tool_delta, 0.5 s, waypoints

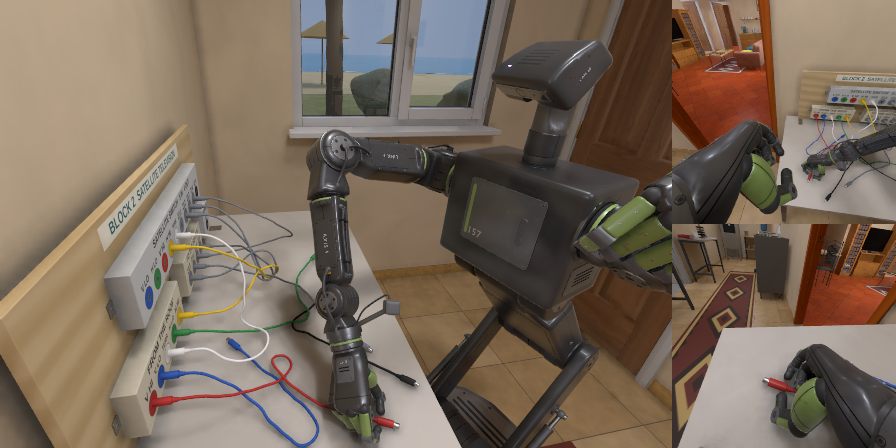R 94 574 370, 48 87 -12, -26 1 -97, 10, tips 17 29 107, 17 65 108, 6 43 74, -10 41 66, -21 39 60. L 259 164 296, -33 82 47, 82 0 57, 10, tips 17 -29 107, 18 -65 108, 6 -44 74, -10 -40 66, -21 -39 60. Base. Camera 574, 1 45 89, 100 -3 0

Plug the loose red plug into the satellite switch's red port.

R497500505500500500499t500502500i501498500m500500500r500500499l500500500 L500500500500500500499t500500500i500500500m500500499r500500499l500500500 B500500500
